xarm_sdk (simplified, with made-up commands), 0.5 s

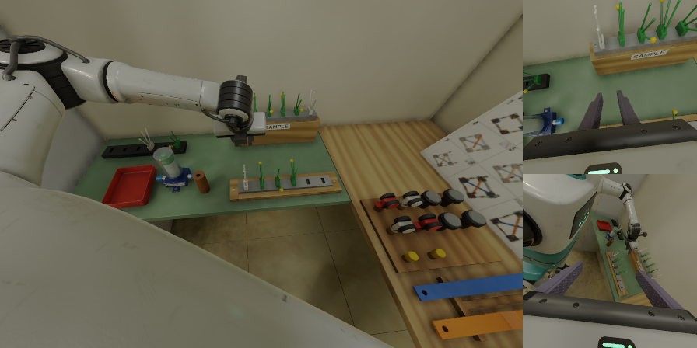R 268 -194 416, 17 80 -57, 92 8 39, 128. L 528 271 137, 48 26 -84, 49 -87 0, 34. Base. Head 24 51. Camera 139 31 527, 57 25 -78, 41 -91 0
right.set_servo_cartesian([267.9, -194.5, 416.3, 145.9, -46.3, 120.9])
right.set_gripper_position(850)
left.set_servo_cartesian([527.9, 271.3, 136.9, 179.8, -33.0, 29.3])
left.set_gripper_position(225)
base.move(0.0, 0.0, 0.0)
head.move(24.1, 51.4)

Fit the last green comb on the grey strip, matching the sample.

right.set_servo_cartesian([267.7, -194.3, 416.2, 145.9, -46.2, 120.9])
left.set_servo_cartesian([497.8, 388.4, 135.9, 180.0, -33.0, 29.4])
